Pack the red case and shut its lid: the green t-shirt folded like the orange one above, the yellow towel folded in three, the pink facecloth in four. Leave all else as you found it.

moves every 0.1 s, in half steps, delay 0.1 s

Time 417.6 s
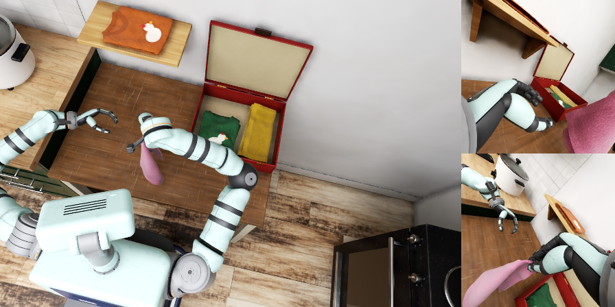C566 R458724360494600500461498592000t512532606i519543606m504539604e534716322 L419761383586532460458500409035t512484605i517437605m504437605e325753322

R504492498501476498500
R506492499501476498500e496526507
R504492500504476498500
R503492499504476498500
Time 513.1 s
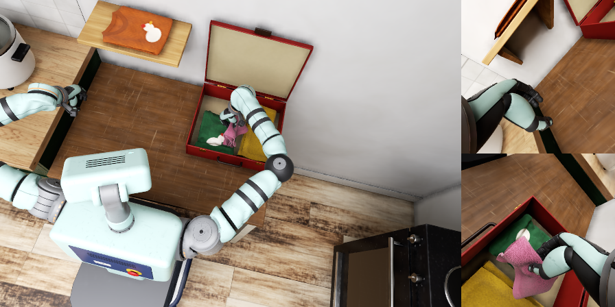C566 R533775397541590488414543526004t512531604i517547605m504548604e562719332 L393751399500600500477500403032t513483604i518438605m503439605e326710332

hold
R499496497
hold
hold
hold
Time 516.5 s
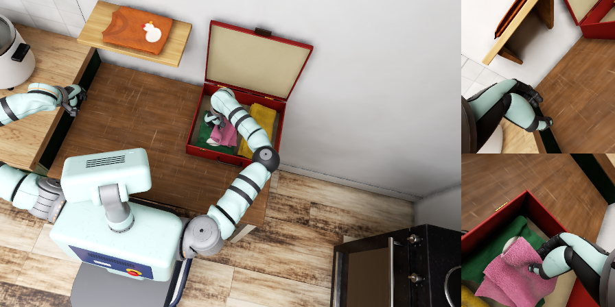C566 R517789401545588487415547524004t512531604i517546605m504548605e553727341 L393751399500600500477500403032t513483604i518438605m503439605e326710332

R480518502503500507500
R483518501503500507500
R485520502502500508500
R487520501504500509500
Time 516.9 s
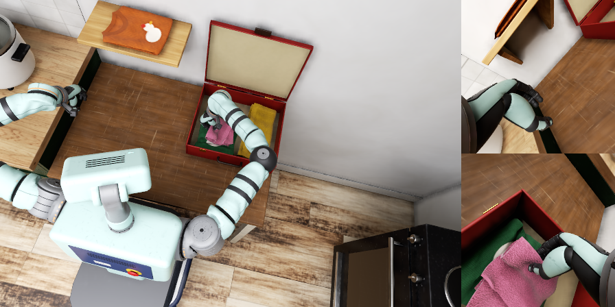C566 R513793402541591489413542525004t512531604i517547605m504549605e552730342 L393751399500600500477500403032t513483604i518438605m503439605e326710332

R494512498
R499500497
R499496497
hold
hold
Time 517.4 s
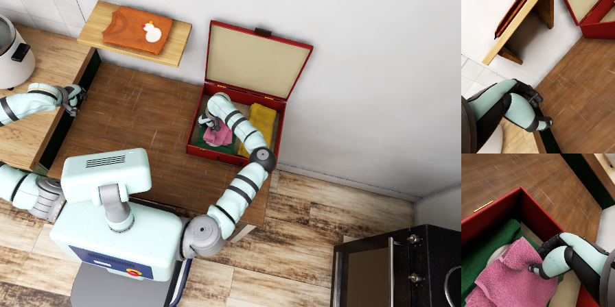C566 R511796403538592490412539526004t512531604i517547605m504549605e553731342 L393751399500600500477500403032t513483604i518438605m503439605e326710332

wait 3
R499500497501500503500
R497504498501502506500
R496506500501502506500m500490495
R496504500500500504500
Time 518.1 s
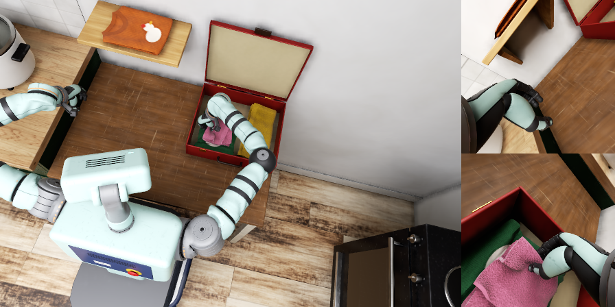C566 R511797403535593490411537527004t512531604i517547605m504549605e553733342 L393751399500600500477500403032t513483604i518438605m503439605e326710332

Rt504522491i499486494m500493497
Rt502508497i500496498m500498499
R499496497t501495500i501506500m499504500
Rt502494500i501507500m499505500
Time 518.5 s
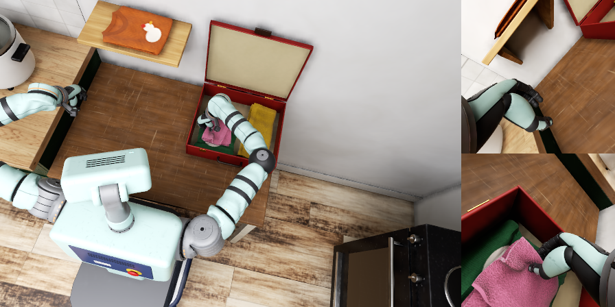C566 R510798403534593489410536526005t511531604i517547605m504549605e553733342 L393751399500600500477500403032t513483604i518438605m503439605e326710332

R499496497t502494501m500504500
Rt502495501i500504500m500503500
Ri500501500m500501500
Rt500497500i500502500m500502500
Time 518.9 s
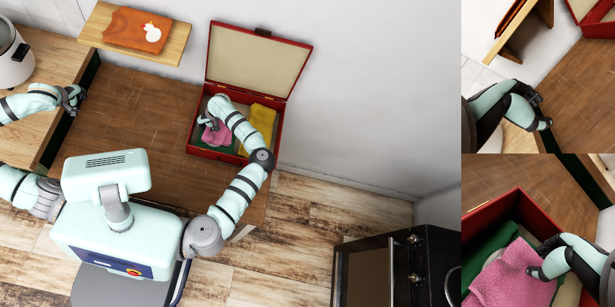C566 R510797403534593489410536526019t513524605i518555605m503555605e552733342 L393751399500600500477500403032t513483604i518438605m503439605e326710332

R501496498i500502500m500503500
hold
R499496497
Rt500498500i500502500m500502500
